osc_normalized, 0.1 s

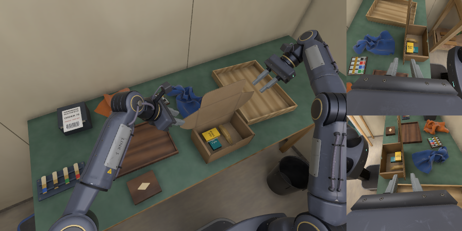R 547 -355 207, 0 74 -67, 100 0 0, 34. L 545 11 210, 0 -69 -72, -100 -2 1, 34. Base. Camera 205 203 778, 51 -26 -82, -43 -90 1

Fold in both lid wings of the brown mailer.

[0.000, 0.000, 0.000, 0.000, 0.000, 0.000, 0.37, 0.000, -0.005, -0.004, -0.005, -0.001, 0.003, 0.39, 0.000, 0.000, 0.000]
